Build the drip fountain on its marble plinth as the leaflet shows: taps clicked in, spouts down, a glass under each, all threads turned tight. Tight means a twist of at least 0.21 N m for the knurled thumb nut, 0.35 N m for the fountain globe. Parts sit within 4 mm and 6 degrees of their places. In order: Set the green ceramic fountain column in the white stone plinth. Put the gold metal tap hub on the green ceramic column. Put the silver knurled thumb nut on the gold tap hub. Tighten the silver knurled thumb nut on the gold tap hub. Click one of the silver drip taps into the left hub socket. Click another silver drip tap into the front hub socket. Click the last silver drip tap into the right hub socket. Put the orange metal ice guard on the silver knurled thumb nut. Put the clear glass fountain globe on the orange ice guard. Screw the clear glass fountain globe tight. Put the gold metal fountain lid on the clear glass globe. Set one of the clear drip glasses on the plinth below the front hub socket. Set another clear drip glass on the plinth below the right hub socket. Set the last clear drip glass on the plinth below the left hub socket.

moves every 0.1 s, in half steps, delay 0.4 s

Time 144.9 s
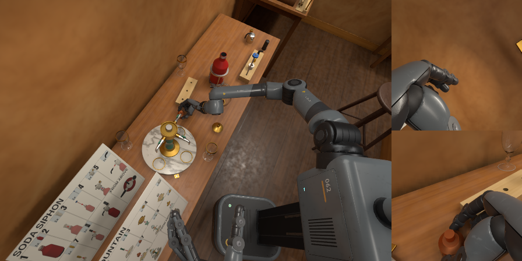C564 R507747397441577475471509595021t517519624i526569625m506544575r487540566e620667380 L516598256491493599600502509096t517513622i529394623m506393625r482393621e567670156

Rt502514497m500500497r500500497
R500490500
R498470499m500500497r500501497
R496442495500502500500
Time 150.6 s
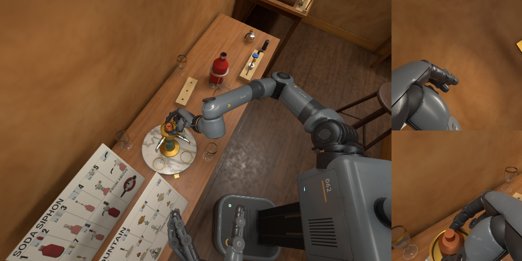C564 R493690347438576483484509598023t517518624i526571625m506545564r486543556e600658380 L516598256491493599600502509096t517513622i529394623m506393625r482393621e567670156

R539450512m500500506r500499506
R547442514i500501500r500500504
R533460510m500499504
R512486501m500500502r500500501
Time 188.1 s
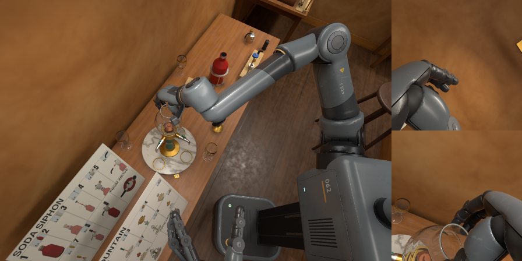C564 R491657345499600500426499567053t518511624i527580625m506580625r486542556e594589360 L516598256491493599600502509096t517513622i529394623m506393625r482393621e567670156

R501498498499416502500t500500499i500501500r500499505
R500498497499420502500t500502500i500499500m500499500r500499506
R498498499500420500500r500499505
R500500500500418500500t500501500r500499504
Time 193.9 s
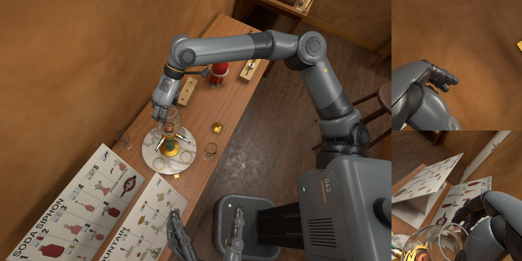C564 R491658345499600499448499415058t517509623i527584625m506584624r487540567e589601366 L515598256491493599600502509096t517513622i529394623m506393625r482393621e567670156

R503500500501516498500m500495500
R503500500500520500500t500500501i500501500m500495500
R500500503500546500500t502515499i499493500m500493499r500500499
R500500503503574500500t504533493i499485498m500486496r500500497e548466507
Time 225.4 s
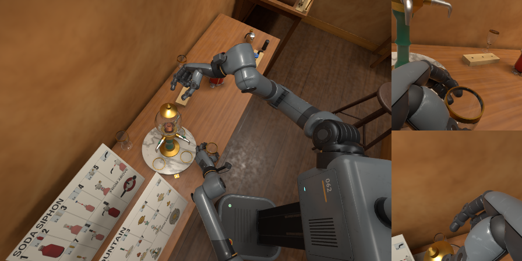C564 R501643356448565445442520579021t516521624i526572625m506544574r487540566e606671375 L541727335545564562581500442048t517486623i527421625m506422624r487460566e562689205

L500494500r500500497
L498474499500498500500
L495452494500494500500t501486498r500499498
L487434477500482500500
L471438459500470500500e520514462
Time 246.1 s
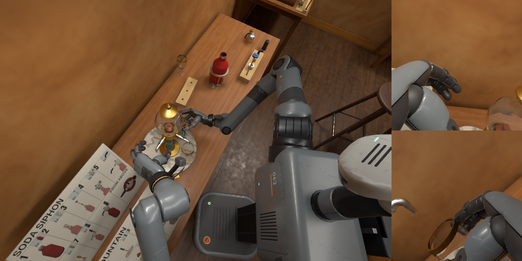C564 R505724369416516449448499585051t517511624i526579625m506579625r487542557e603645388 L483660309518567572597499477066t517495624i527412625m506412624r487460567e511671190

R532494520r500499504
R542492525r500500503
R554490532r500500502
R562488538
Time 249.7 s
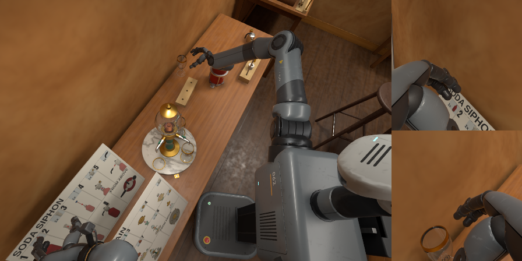C564 R519714465423564508510500599084t517496624i528597625m506597625r487540567e589620389 L426659249451564559577500563066t517495624i527412625m506412624r487460567e518667171

R480518512t500503499i499494500m500496499e479520504
R482518514500502500500t500503499m500498499e476524504
R481518515t500502500i500498500m500498500
R473524515t500502500i500499500m500499500
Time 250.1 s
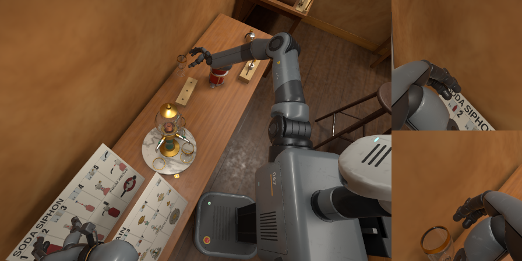C564 R517716466424564508510499599073t517502624i528592625m506591625r487540567e588622389 L426659249451564559577500563066t517495624i527412625m506412624r487460567e518667171

R466532514e459540501
R464530510501500498500
R466522504
R486514502
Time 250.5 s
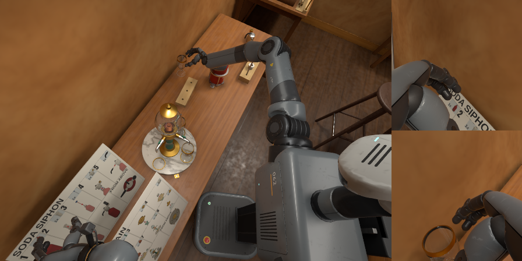C564 R512720470424564509511499599064t517506623i527587625m506587624r487540567e583628390 L426659249451564559577500563066t517495624i527412625m506412624r487460567e518667171

hold
R503498500
hold
hold
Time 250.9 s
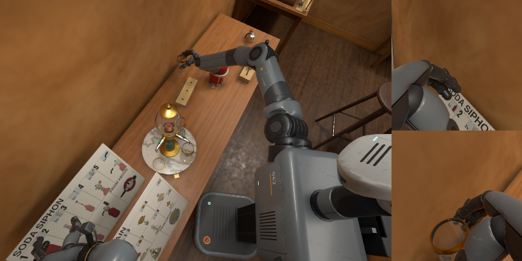C564 R505726472424565509511499599064t517507623i527587625m506587624r487540567e576635390 L425659250451564559577500563066t517495624i527412625m506412624r487460567e518667171

hold
Rt500506500i499495500m500495500
hold
Ri499495500m500495500
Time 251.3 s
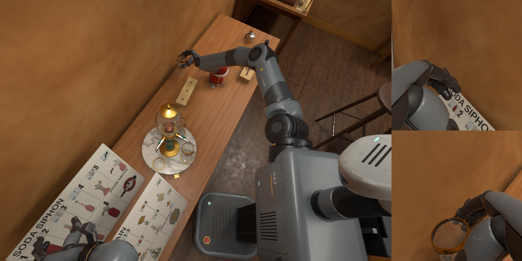C564 R505726472424564509511499599064t517507623i527587625m506587624r487540567e575636390 L426659249451564559577500563066t517495624i527412625m506412624r487460567e518667171

Rt500505500i500495500m500495500
Ri500495500m500495500
Rt500504500i500495500m500495500
Rt500499500i500501500m500495500
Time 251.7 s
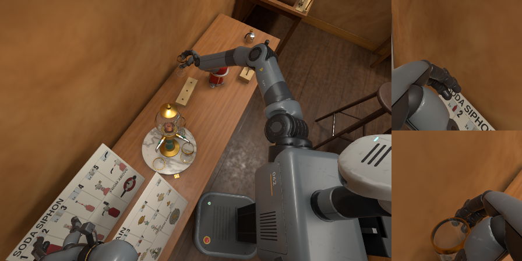C564 R505726472424564509511499599055t517511623i527582625m506583624r487540567e575636390 L426659249451564559577500563066t517495624i527412625m506412624r487460567e518667171

Rt500502500i500499500m500499500
Rt500508500i500497500m500498500r500500498
Rt501514499i500494500m500496499r500500497
Rt501514498i499493499m500495498
Rt501514498i499491499m500493498r500500497
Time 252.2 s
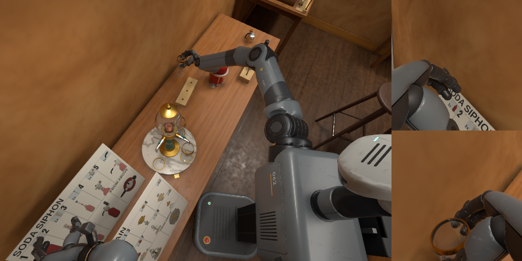C564 R505726472424564509511499599049t517513624i527580625m506577625r487540567e575636390 L426659249451564559577500563066t517495624i527412625m506412624r487460567e518667171

Rr500500497
Rm500493499r500500497
Rr500500497
R502490497
R508468493500498500500r500501497e510466500
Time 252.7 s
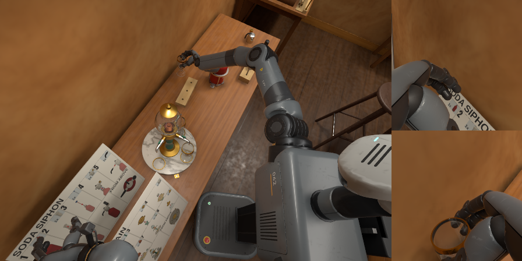C564 R505726472424565509511499599046t517515624i526579625m506577624r487540563e575636390 L426659249451564559577500563066t517495624i527412625m506412624r487460567e518667171

R524444486504494498500e526438500
R549430467510490497500
R568424449514484495500r500501499
R575422437515480494500
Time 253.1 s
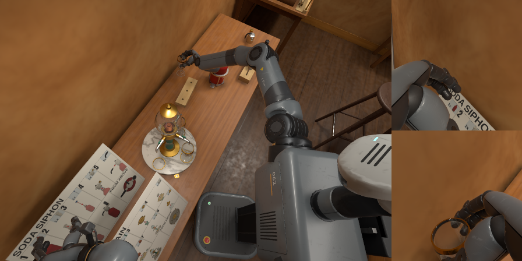C564 R505725471424565509511499599046t517515624i526578625m506577625r487540559e575635390 L426659250451564559577500563066t517495624i527412625m506412624r487460567e518667171

R573422433516476495500
R569428427518472494500
R570432423521470493500
R571434418524464496500e556434447
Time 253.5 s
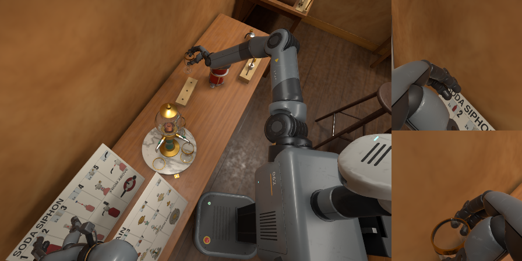C564 R517710463426567508502491600046t517515624i526578625m506577625r487542557e585619389 L426659250451564559577500563066t517495624i527412625m506412624r487460567e518667171

R568438416526458500500
R564444415527454501500 L501498498
R560454417530452501500
R550462423529450502500
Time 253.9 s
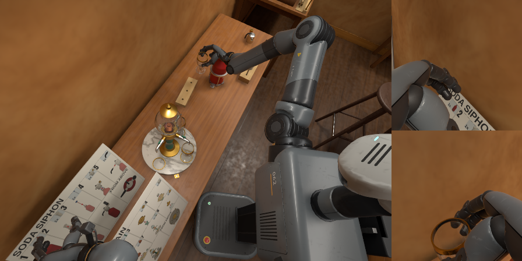C564 R533695447429570504481476595046t517515624i526578625m506577625r487542557e599600380 L426659250451564559577500563066t517495624i527412625m506412624r487460567e518667171

R543468429526448505500
R539474437527448508500
R534478443525448510500
R531482448524448511500
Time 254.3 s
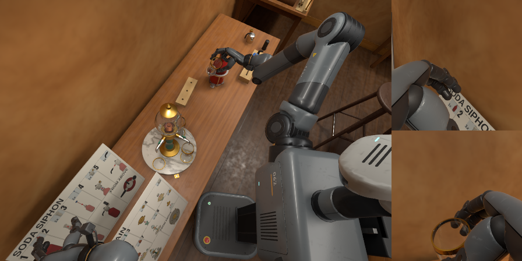C564 R546683429430572496452457576046t517515624i526578625m506577625r487542557e607588369 L426659249451564559577500563066t517495624i527412625m506412624r487460567e518667171

R525486451523446513500
R520488455523446513500
R516490457521446512500
R512490459520448513500
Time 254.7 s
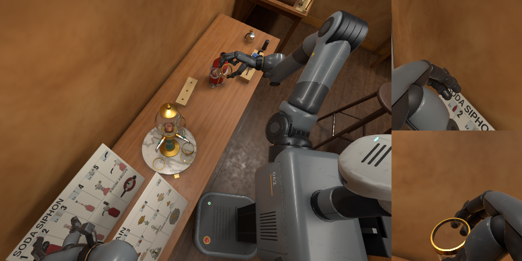C564 R554678415431571484431442543046t517515624i526578625m506577625r487542557e606586367 L426659249451564559577500563066t517495624i527412625m506412624r487460567e518667171

R508492461519448515500
R504492462519446515500
R501494463519446515500
R498494463518446516500
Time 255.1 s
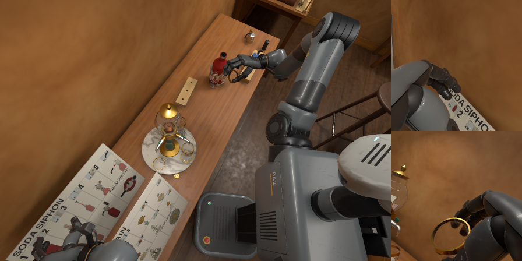C564 R558675404434569470427432504046t517515624i526578625m506577625r487542557e604589370 L426659249451564559577500563066t517495624i527412625m506412624r487460567e518667171

R494494465516446515500
R493494464517446514500
R491494463517446514500
R487494462516446515500
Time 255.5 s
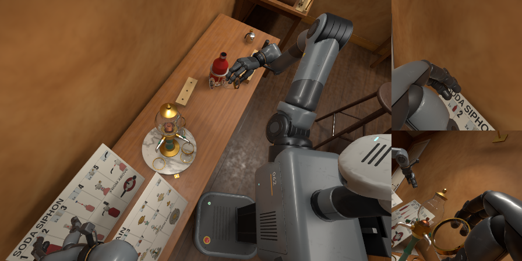C564 R559674395442568455440427467046t517515624i526578625m506577625r487542557e603592373 L426659249451564559577500563066t517495624i527412625m506412624r487460567e518667171

R485494461515446514500
R484494459515446514500
R482492458515446514500
R482492455515446514500
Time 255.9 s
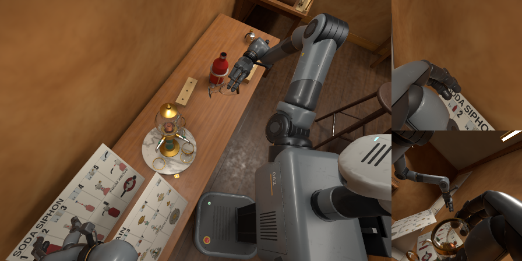C564 R557673387456570443467429438046t517515624i526578625m506577625r487542557e602594375 L426659249451564559577500563066t517495624i527412625m506412624r487460567e518667171

R481492452516446512500
R480492451516448512500
R479492448516448512500
R479490446516448512500e499510507
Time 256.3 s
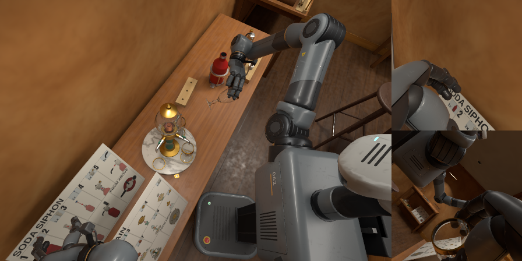C564 R554671377474573437503435424046t517515624i526578625m506577625r487542557e601594376 L426659249451564559577500563066t517495624i527412625m506412624r487460567e518667171

R480490444516448512500
R481490442517448514500
R481492440517448514500
R481492437519448512500
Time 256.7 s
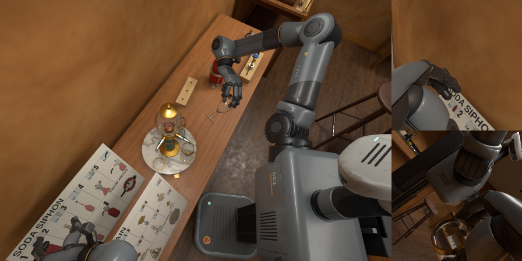C564 R550670366492579440539447425046t517515624i526578625m506577625r487542557e600595377 L426659249451564559577500563066t517495624i527412625m506412624r487460567e518667171

R480492434519450512500
R483492431519450512500
R484492429519450512500
R484494429519450515500
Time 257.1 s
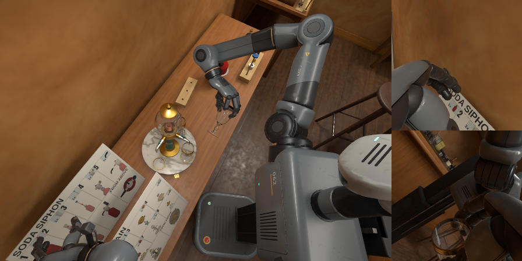C564 R546669353507587451571461441046t517515624i526578625m506577625r487542557e599598379 L426659249451564559577500563066t517495624i527412625m506412624r487460567e518667171

R484496426519450515500
R485498425520452513500
R481500424522452514500e366586500
R478504424522452517500e356562474
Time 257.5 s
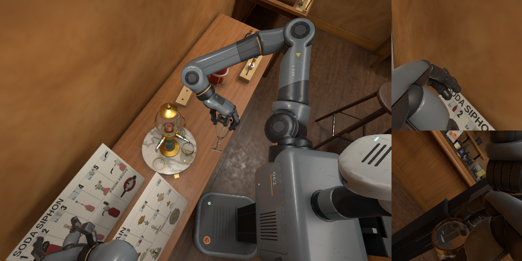C564 R542668338514594469591476468046t517515624i526578625m506577625r487542557e590606385 L426659249451564559577500563066t517495624i527412625m506412624r487460567e518667171

R474510426521452519500e357532449
R470518431521452519500e366502431
R463524443522454520500e385470420
R458534457524454521500e406454422
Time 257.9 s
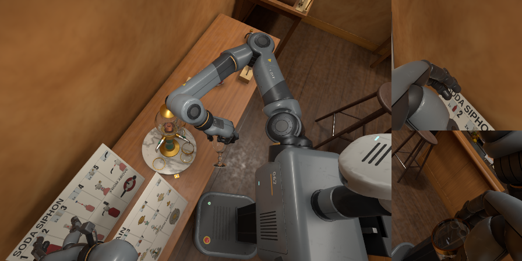C564 R537668323512599490599488501046t517515624i526578625m506577625r487542557e566624388 L426659250451564559577500563066t517495624i527412625m506412624r487460567e518667171

R454540472523454523500e428448423
R451544485522454524500e445448424
R448550495522456524500e459442430
R445556503522456527500e465444427
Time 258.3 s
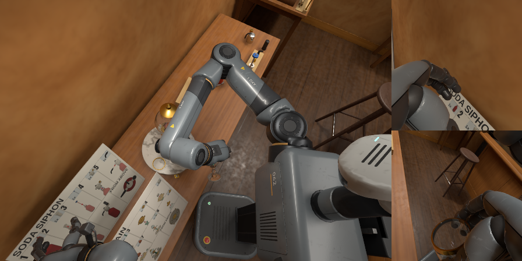C564 R529673309498599511593498535046t517515624i526578625m506577625r487542557e536625375 L426659249451564559577500563066t517495624i527412625m506412624r487460567e518667171

R440562512522456527500e471452427
R434568520522456527500e474478436
R429576529521458529500e475508450
R425582535516462528500
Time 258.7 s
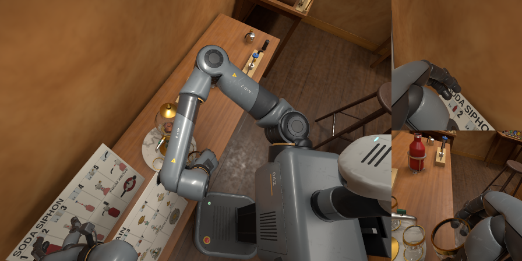C564 R517684307474594524576504565046t517515624i526578625m506577625r487542557e523614358 L426659249451564559577500563066t517495624i527412625m506412624r487460567e518667171

R424584539513466528500
R425582541512470524500
R433574537510474520500
R447560532508480516500
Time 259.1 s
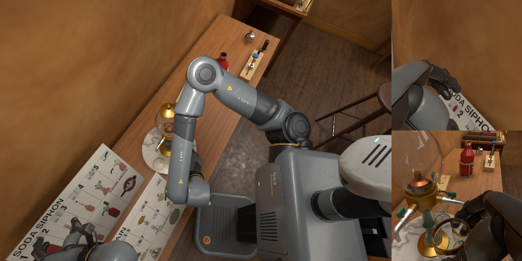C564 R501699312447580527550504587046t517515624i526578625m506577625r487542557e516609344 L426659249451564559577500563066t517495624i527412625m506412624r487460567e518667171

R466540521504488511500
R487518510
R502506501
R503500500500500500500
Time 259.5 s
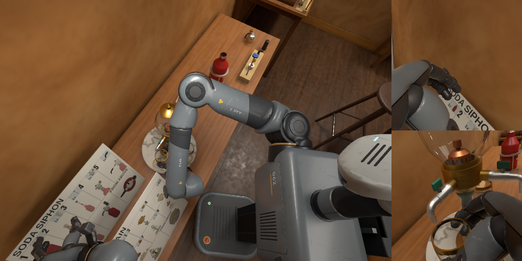C564 R484716321429567521529501596046t517515624i526578625m506577625r487542557e512617339 L426659249451564559577500563066t517495624i527412625m506412624r487460567e518667171

hold
R501502498
R501504498500498497500
R500508500498498496500
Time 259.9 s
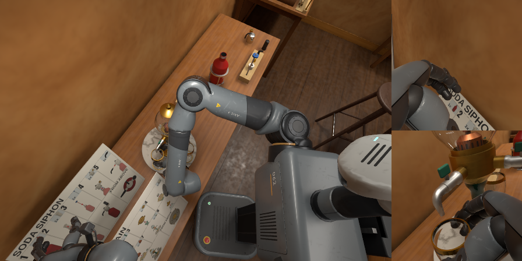C564 R481719323426564519525501597046t517515624i526578625m506577625r487542557e511621338 L426659249451564559577500563066t517495624i527412625m506412624r487460567e518667171

R500508500498500496500
R500508500500500497500
R501508498
R501508498
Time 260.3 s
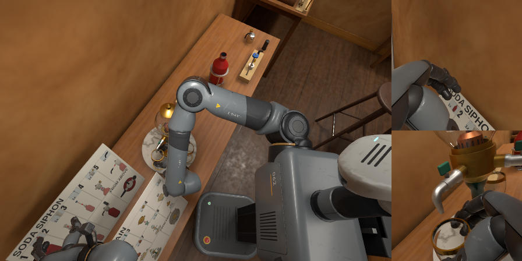C564 R481720323426565518524500597046t517515624i526578625m506577625r487542557e511621338 L426659249451564559577500563066t517495624i527412625m506412624r487460567e518667171

R501508498
R500498500
R500498500
hold
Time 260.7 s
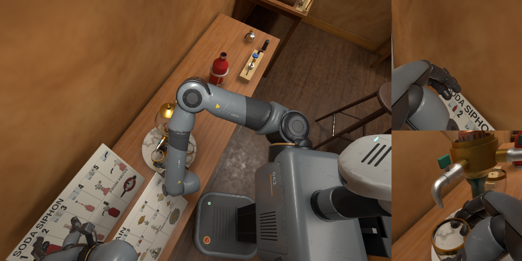C564 R480722323427566518524500597046t517515624i526578625m506577625r487542557e511622338 L426659249451564559577500563066t517495624i527412625m506412624r487460567e518667171

hold
hold
hold
Rt501512498i500494499r500501499
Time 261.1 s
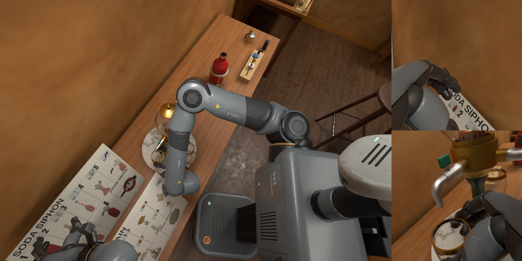C564 R480722323427566518524500597046t517515624i526578625m506577625r487542557e511623338 L426659249451564559577500563066t517495624i527412625m506412624r487460567e518667171

R500502500t500505500i500497500m500498500
Rt500499500i500501500m500501500r500499500
Rt500499500i500501500r500499501
Rt500499500i500502500m500502500
Rt500498500i500502500m500502500
Rt500496500i500504500m500505500
